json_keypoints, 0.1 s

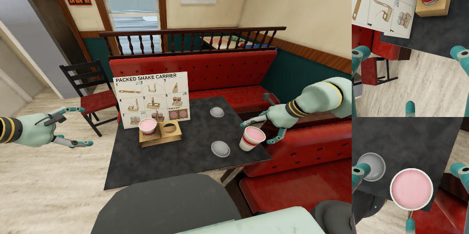R 380 -440 160, 33 11 -94, -17 -97 -18, 132, tips 0 -74 147, 64 37 146, -64 37 146. L 430 297 232, 59 -27 -77, -69 -66 -30, 132, tips 0 74 146, 64 -37 147, -64 -37 147. Base. Camera 104 -14 566, 70 -12 -71, -17 -99 0
{"right": {"points": [339.8, -454.0, 272.6, 392.7, -366.7, 173.9, 367.0, -513.8, 146.7], "thumb": [0.0, -73.9, 146.5], "index": [64.1, 36.7, 146.4], "middle": [-63.9, 37.1, 146.3]}, "left": {"points": [359.6, 329.4, 324.0, 377.2, 247.1, 209.5, 482.5, 347.3, 254.8], "thumb": [0.0, 74.3, 146.3], "index": [64.1, -37.0, 146.7], "middle": [-64.1, -37.2, 147.0]}, "base": [0.0, 0.0, 0.000]}

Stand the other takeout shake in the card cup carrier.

{"right": {"points": [338.5, -454.9, 265.3, 391.1, -370.7, 166.2, 366.4, -511.7, 140.0], "thumb": [0.0, -67.9, 146.5], "index": [59.1, 33.7, 146.4], "middle": [-58.9, 34.1, 146.3]}, "left": {"points": [359.1, 329.6, 324.0, 376.7, 247.2, 209.5, 482.0, 347.7, 254.9], "thumb": [0.0, 74.2, 146.4], "index": [63.6, -36.6, 146.7], "middle": [-64.5, -37.3, 147.0]}, "base": [0.1, 0.1, 0.000]}
